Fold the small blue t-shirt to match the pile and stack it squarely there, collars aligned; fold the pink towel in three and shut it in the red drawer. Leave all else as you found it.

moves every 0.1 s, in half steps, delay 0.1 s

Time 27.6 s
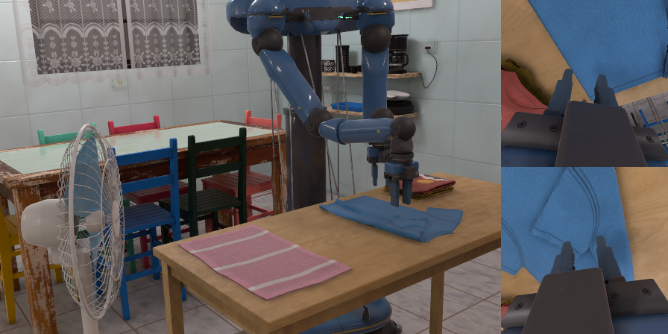C513 R604624652498600498410497457037e553570711 L613625707500600500400500498037e619590784

R431506548497494506500 L543500469500482500500
R429508552497494508500 L547500467500480498500
R428510554497494508500 L550500464500476498500
R430512556497494508500 L550502464500476500500
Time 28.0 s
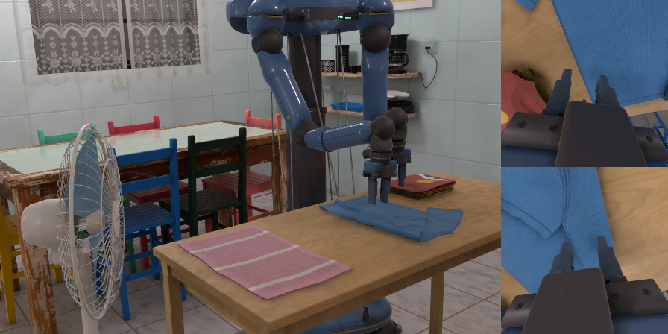C513 R591626662493600496412492454037e542581723 L622625701500600500401500484037e619590777

R434514556495494509500 L552502464500474500500
R440516555495494509500 L552502464500474498500
R445520552497494508500 L551504466500472498500
R451522548497494510500 L551506466498472500500
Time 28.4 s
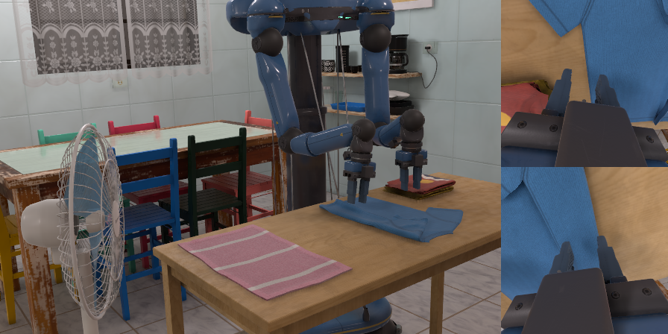C513 R576630675487599491415484450037e531587736 L634626692500600500408500462037e621589768

R459522545497494508500 L551506466498472500500
R466522542497494508500 L547506469500470498500
R474524537497494506500 L543506471500470498500
R479522532497494506500 L541506473500472500500
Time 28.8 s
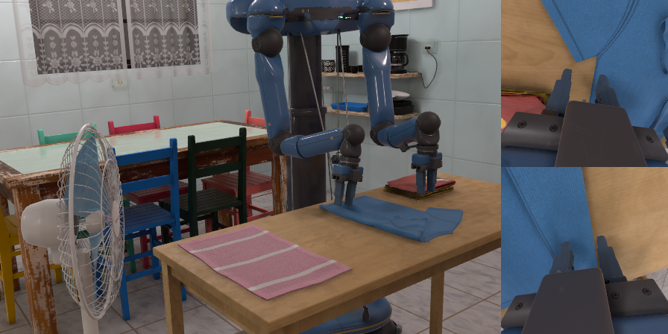C513 R569635684482598488419478446037e523589745 L645627685500600500418500442037e624588761

R485520528496496504500 L540508475500472500500
R491516525498498504500 L536508478500470498500
R501510526 L530510483500472498500
R509504529 L528510485500474500500
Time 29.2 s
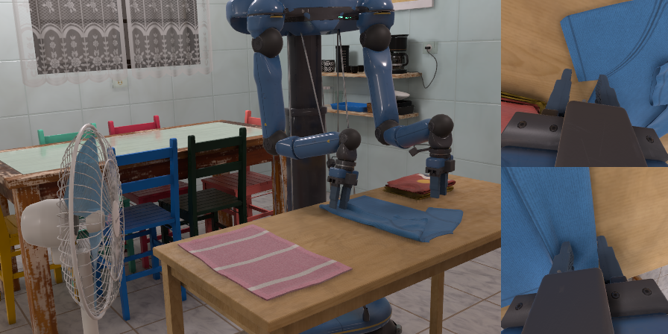C513 R568638690480597486420475445037e519590749 L652629681500600500433500426037e627586755

R515500530 L525510487500474500500
R515500528 L523508487500476500500
R515500528 L519508490500478500500
R515500530 L515508492498478498500
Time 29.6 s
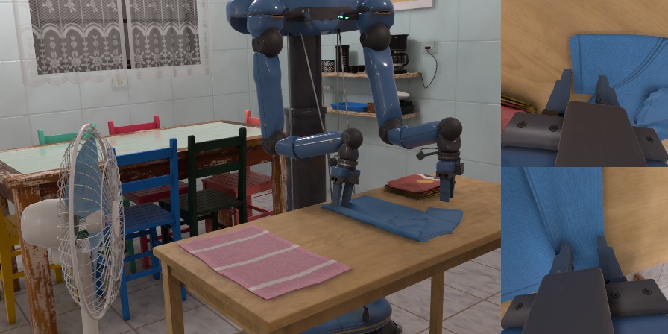C513 R571638696480597486420475445037e519590750 L657632678500600500447500415037e630585752

R515498530 L511508495498480498500
R515498530 L510508497500482500500
R513494527502498498500 L510506497500484500500
R512490521503498494500 L508506497500488500500
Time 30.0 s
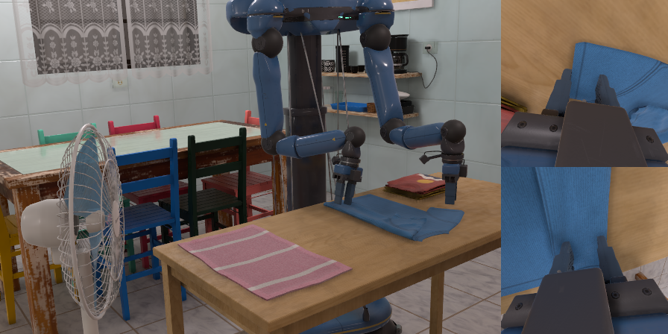C513 R574637702480597486420476445037e518590751 L659633677500600500458500409037e631584751

R517488522505500491500 L504504500500492500500
R521486530507502491500
R530486537507500491500 L498500500
R541488544507500489500
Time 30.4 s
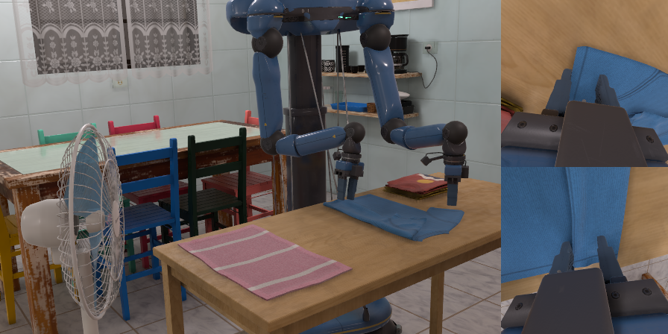C513 R580634709488599491419485444037e518590751 L659634677500600500461500408037e631584751

R547490547509500489500
R552494549509500489500
R556498550509500489500
R558500548507500489500
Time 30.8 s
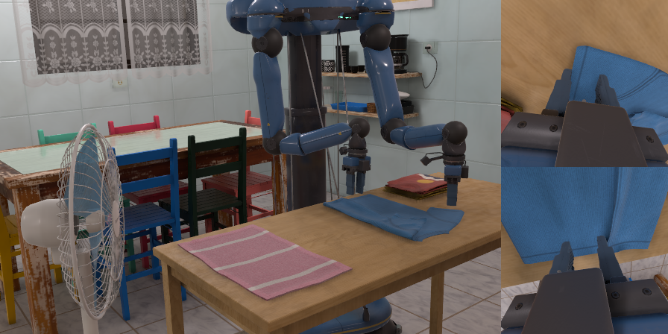C513 R590633719495600496418494443037e521590750 L659634677500600500461500408037e631584751

R551500543505500491500
R542502536505500493500
R525500521
R507500507502500498500
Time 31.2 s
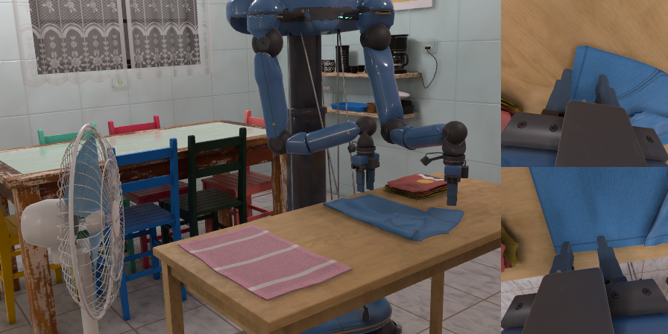C513 R599634726499600500418499443037e525590750 L659634677500600500461500408037e631584751

hold
hold
hold
hold
L502500502
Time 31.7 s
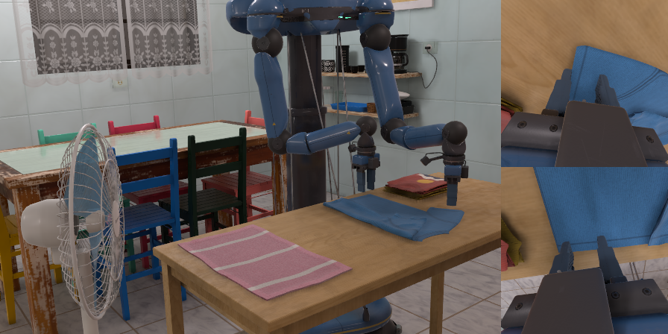C513 R599634726500600500418500443037e524590750 L659634677500600500461500408037e631584751

R502500500
hold
L500498500
hold
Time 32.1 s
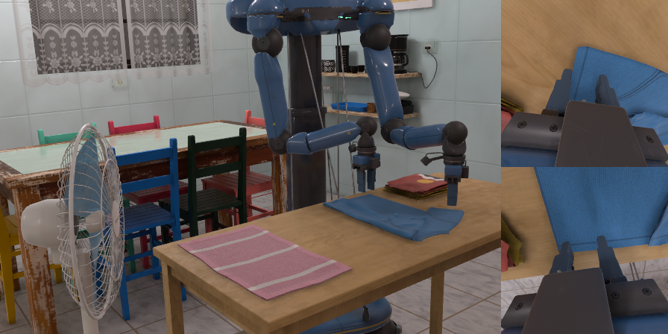C513 R600634726500600500418500443037e525590750 L660634677500600500461500408037e631584751

hold
L498500498 B500501500
L493500495 B499503500
L487500493 B498507500
L483500492 B497510500
L483500490 B497512500
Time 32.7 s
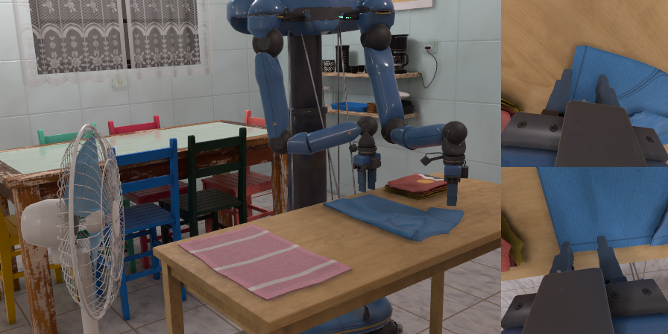C513 R601634727500600500418500443037e527590751 L659634677500600500461500408037e632584752

L483498490 B497512500
L483498490 B497511500
L485500490 B498509500
L487500491 B499506500
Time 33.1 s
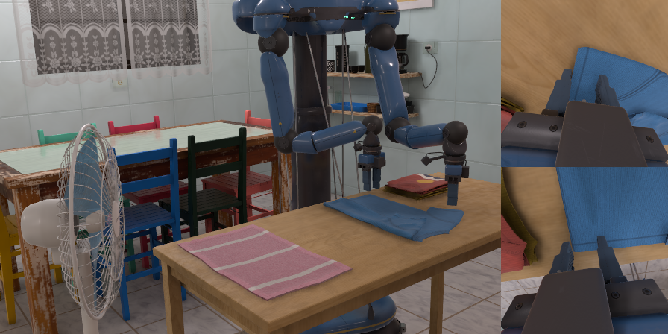C513 R606634730500600500418500443037e531590753 L660634677500600500461500408037e636584753

hold
hold
hold
hold
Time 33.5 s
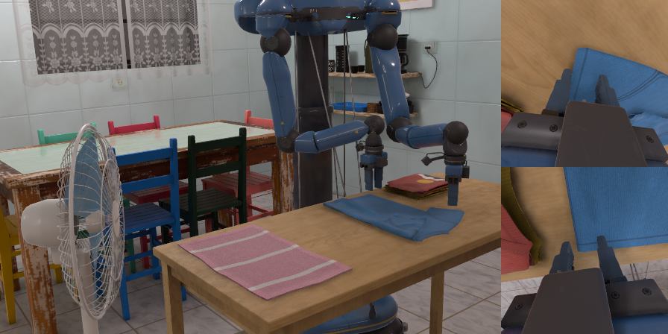C513 R607634730500600500418500443037e532590754 L660634677500600500461500408037e636584753

hold
hold
R498510500500504500500 L500510500500504500500
R494520501500508500500 L500520498500508500500
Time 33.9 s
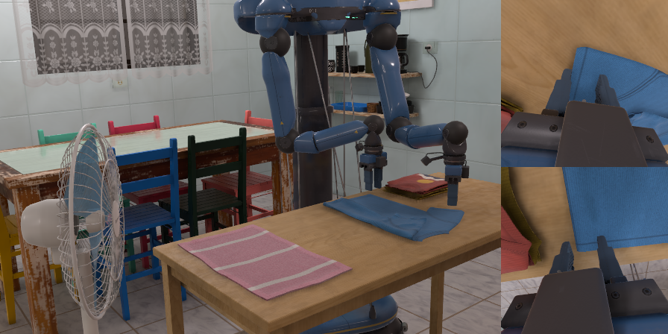C513 R607635730500600500417500444037e531590754 L660635677500600500460500408037e636584753

R492524501500508500500 L498524498500508500500
R494522501500508500500 L500520498500508500500
R496518500500506500500 L500518500500506500500
R498514500500504500500 L500514500500504500500
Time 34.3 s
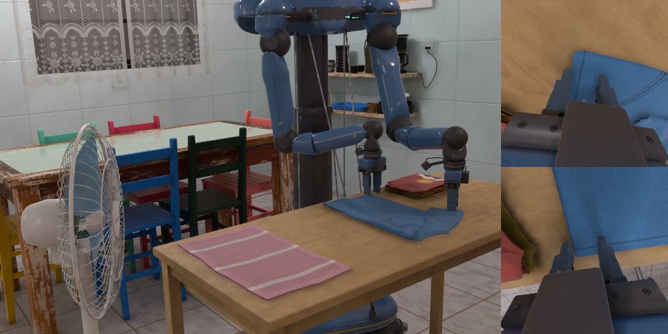C513 R606639730500600500414500449037e530590754 L660639676500600500455500411037e636584753

R498510500 L500510500
R500506500 L500508500
R500504500 L500506500500500500497
R500504500500500500497 L500504500500500500508
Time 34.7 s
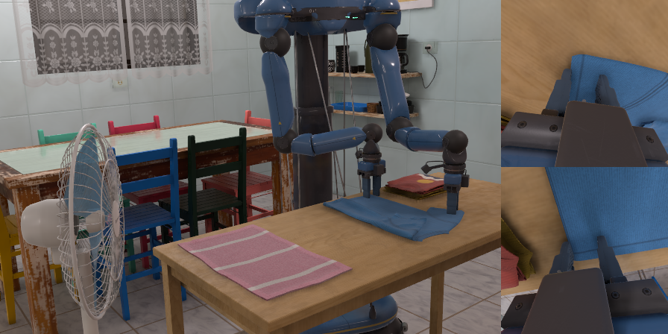C513 R605641730500600500414500450037e530590754 L660641676500600500454500411037e636583753

hold
hold
hold
hold
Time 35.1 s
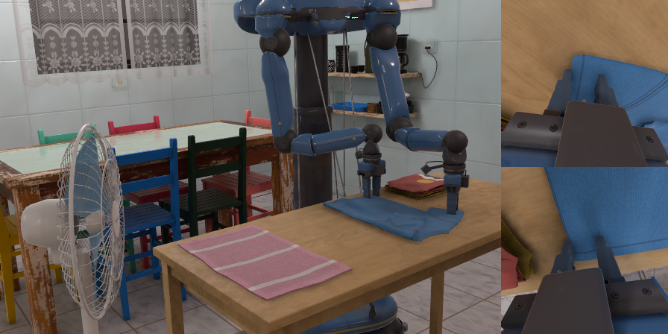C513 R605641730500600500414500450034e530590754 L660641676500600500454500411035e636583753

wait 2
R500504500500500500494 L500504498500500500492
R498504498500500500490 L498506498
R496504498500500500490 L498506496
R496504496502500500490 L498506496
R496504496 L498506496500500502490
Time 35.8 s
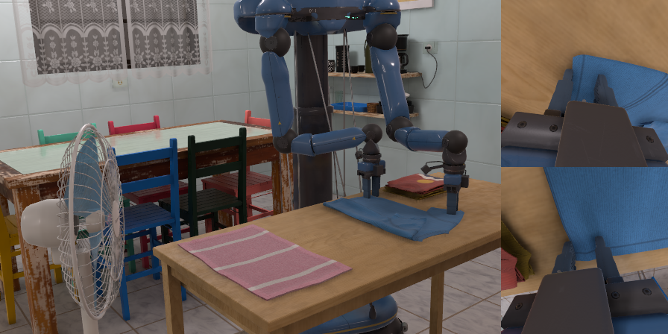C513 R605641730500600500414500450024e529590754 L659641676500600500454500411024e636583752

R496504496500500500490 L498506496500500502490
R494504497 L498506496500500500500
R496504496 L498506496500500500495
R496504496 L498506496
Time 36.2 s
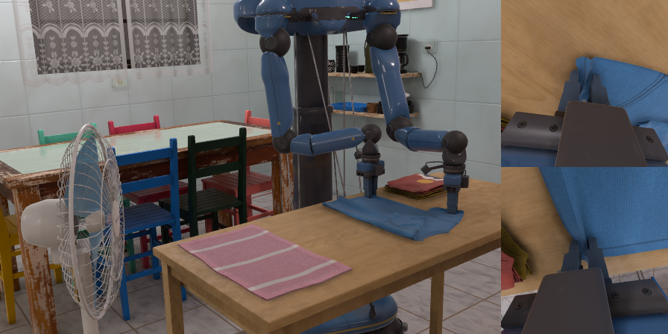C513 R604641730500600500414500450014e529590755 L659641675500600500454500411013e636583751

R494504497500500500493 L497506494500500500493
R491504495 L495506492500500500493
R491504495 L495506492
R494504497 L497506494
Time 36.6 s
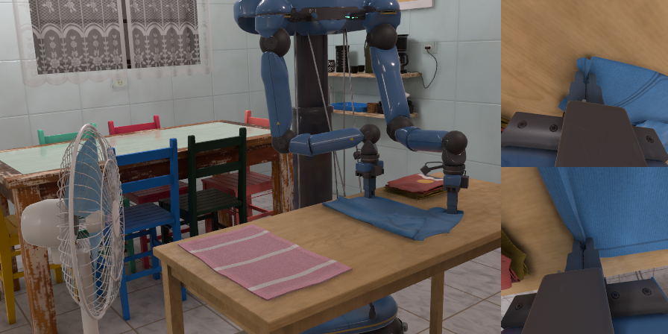C513 R603641729500600500414500450006e528590755 L658641674500600500454500411005e636583750

R496504496 L498506496
R496504498 L498506496500500500490
hold
hold
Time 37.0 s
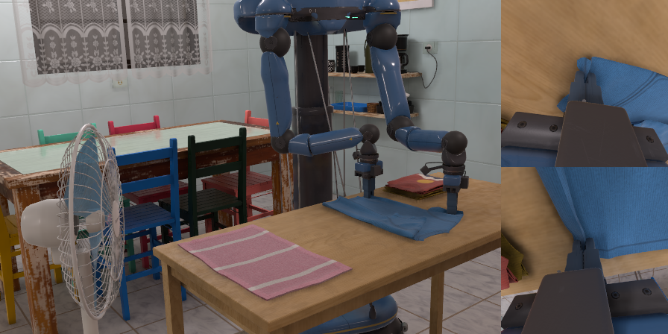C513 R602641729500600500414500450006e527590755 L658641673500600500454500411004e636582750

hold
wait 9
R498498498502500498500 L498490500502506500500
R498492498504500496500 L498476498504512500500
R498488498505500493500 L496466496504514498500
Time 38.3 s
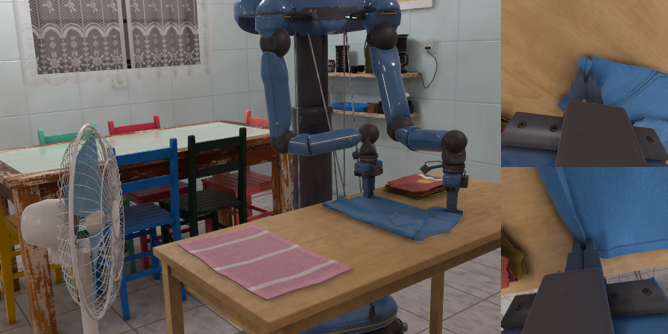C513 R602640728502600501414502450006e526590755 L658639673500600501450501413004e636582749

R496488498505500493500 L491460495504514498500
R496486498503500492500 L485458494504516498500
R494486499503500492500 L481456490506520497500
R494484497505500491500 L474456487506522495500
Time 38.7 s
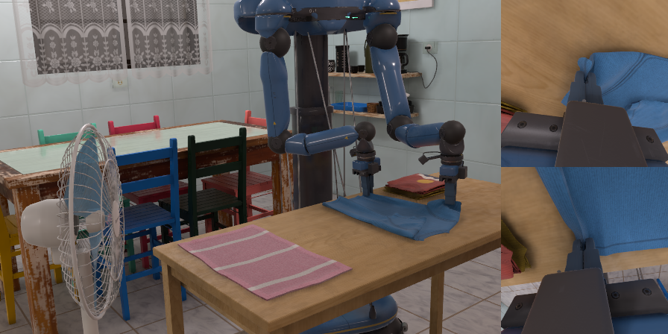C513 R601637728508600504414509450006e524590756 L655630671503600504440505420004e635581746

R491484495507500489500 L470456481506522495500
R489486493507500489500 L461458476506522495500
R487486491507500489500 L455458475506524495500
R485486492507500489500 L449464472506526495500
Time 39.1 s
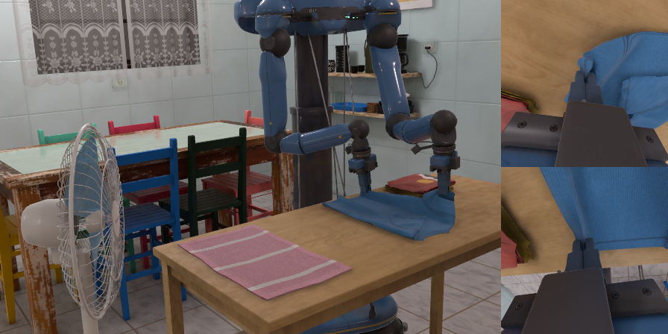C513 R599634726517598510415520451006e520590758 L645619666509599507426511434004e632578740

R483488492507500489500 L442470466505526493500
R483492490507500489500 L438476465505526493500
R481494488507500487500 L436484463505526493500
R479496488507500487500 L435494461503526494500
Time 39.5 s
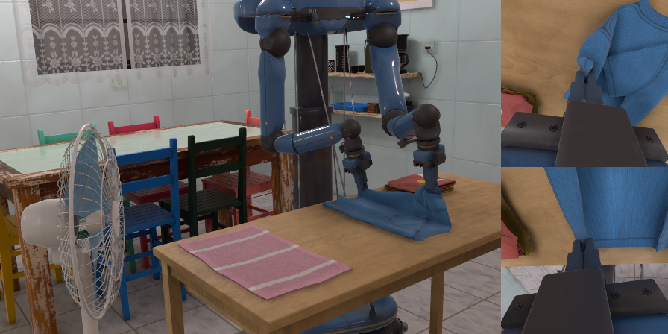C513 R595632724526595515418530452006e516590761 L632615658516598509415518451004e626573732

R481496490507500487500 L433502461503528494500
R483500490507500489500 L438510465503528494500
R483502490507500489500 L440518466503526494500
R485506492507500489500 L446526468501526494500
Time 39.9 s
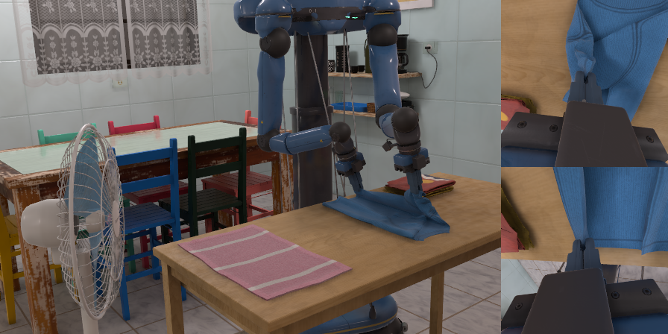C513 R591632722534592520421540454006e514589764 L618618650523597508408524470004e618567725

R487508493507500487500 L453530471501526494500
R489508495505500489500 L459534476501524494500
R489510495505502489500 L466538480499522494500
R492512497505500491500 L474540485499520494500
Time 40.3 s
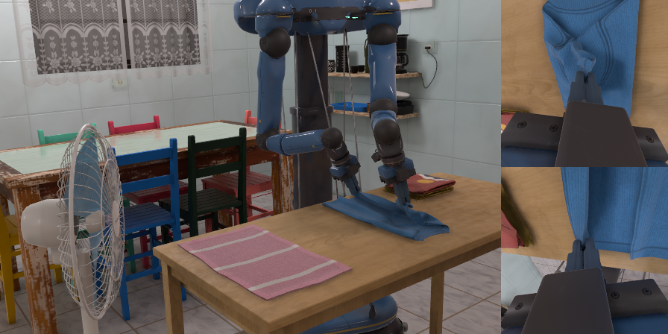C513 R588634720541588524424548456006e513589768 L610625645528596505405528485004e612561720

R494512497505500491500 L481538488499520494500
R498510496505500491500 L485538492499518494500
R498510498505500493500 L491536495500516496500
R498510500503500494500 L494532497500516496500
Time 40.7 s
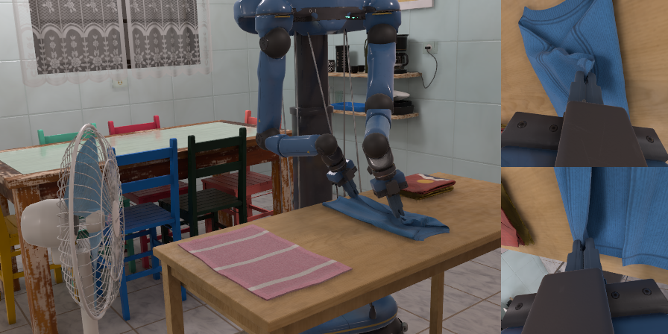C513 R587636720546584527427554458006e514589769 L607634643533595501405533498004e608557717

R500508500503500494500 L496526498500514496500
L498516500
hold
hold
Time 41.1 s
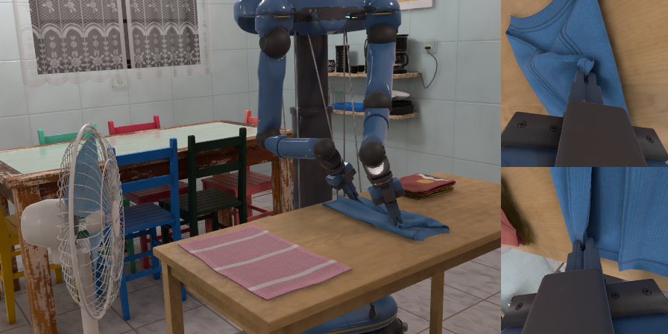C513 R587637720549583529429556458006e514589769 L606637643534594499406534503004e607555716

hold
hold
R496500498493500513512 L498500500501500508514
R494500497485500526517 L494498501502500514520
R496498496481500530500 L494498501500500516500
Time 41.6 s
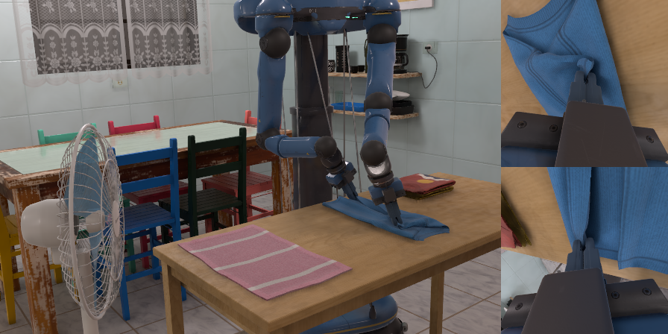C513 R587637719538590522422544455012e513589768 L606637643528596499404528503017e608557717

R496496496483500530523 L492498501500500518520
R494496497483500530500 L492498501502500518500
R492496497483500530500 L492498501502500518500
R494498497485500526500 L488500501500500518500
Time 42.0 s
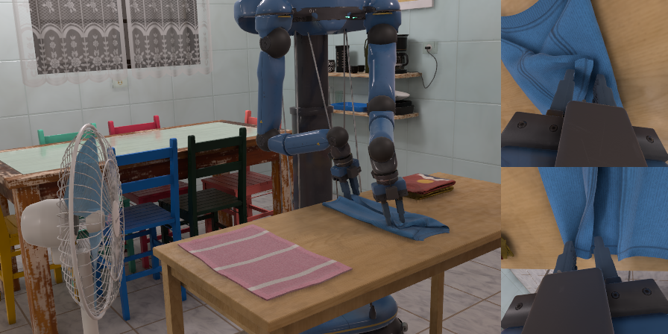C513 R585637719517598510415519451029e514589764 L604637643514599500401514503030e612560719

R494500497487500524500 L488500499500500516500
R492502497487500524500 L488500501500500516500
R493502495487500524500 L488500501500500518500
R494502497486500522500 L488502501502500518500
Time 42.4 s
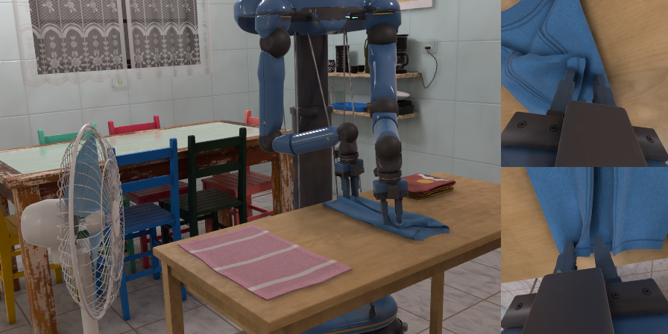C513 R584637718501600501413501450029e517590760 L601637643503600500400503503030e614562720

R494500497486500522500 L486500500502500516500
R494500497489500523500 L484500500499500510500
R494500497488500521500 L482498500
R489500495491500513500 L480498500
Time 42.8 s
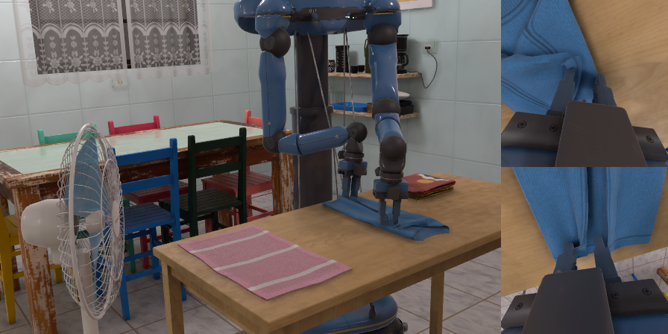C513 R582637717483598490415481451029e521590757 L597637643495600500400495503030e615562720

R485500494 L480500502
R485500492 L480500502
R485500492 L480498500
R485500492 L480498500
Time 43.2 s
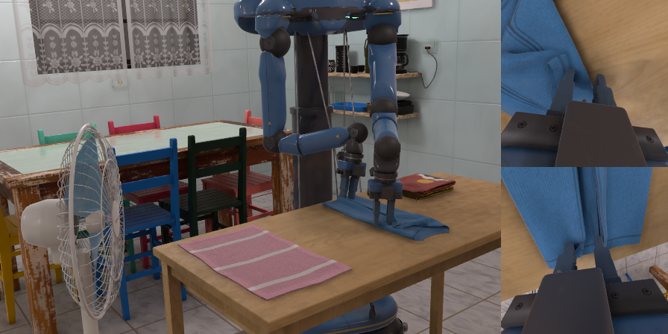C513 R579637715483598490415480451029e519590758 L593637643495600500400495503030e613561720

R487498491 L482500502
R487494491504500496500 L486498502
R487488493505500491500 L490494501
R483482492505500489500 L492488501
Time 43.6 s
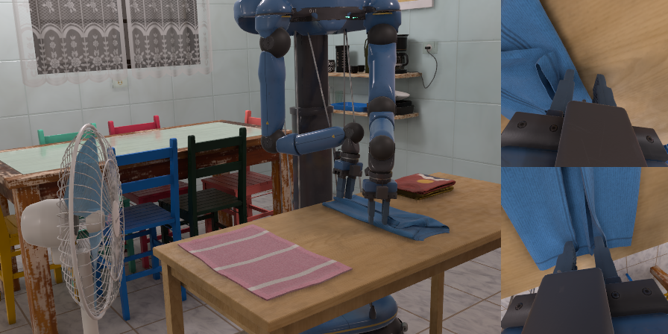C513 R576636713486599492415484451029e517590760 L590636644495600500400495503030e611560720

R479480488507500489500 L494480501
R476476487509500487500 L496472500
R474474487509500487500 L500468500
R476474487507500489500 L504468500
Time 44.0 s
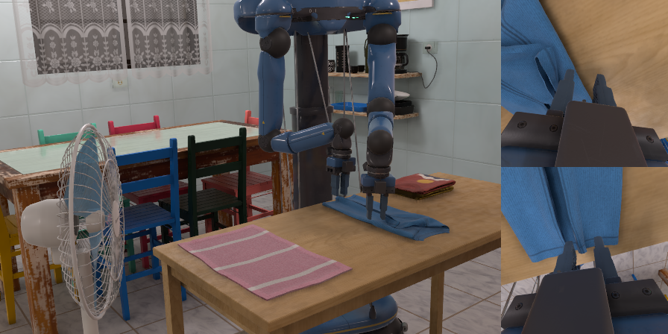C513 R571630710497600499414497450029e515590763 L589630644495600500400495503030e611561721

R481478488503500492500 L504470500
R489488493502500496500 L502480500
hold
hold
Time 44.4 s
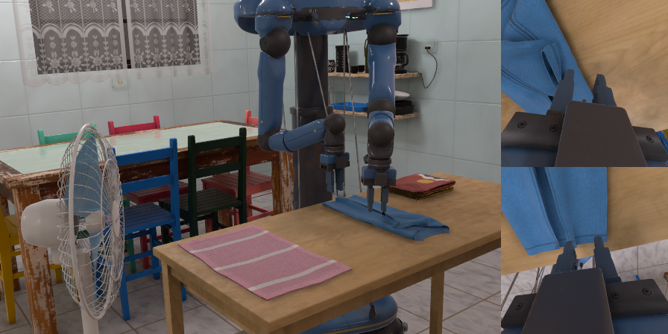C513 R569628709500600500414500450029e515589764 L590627644495600500400495503030e611562721

hold
hold
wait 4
B502496504
B506485517
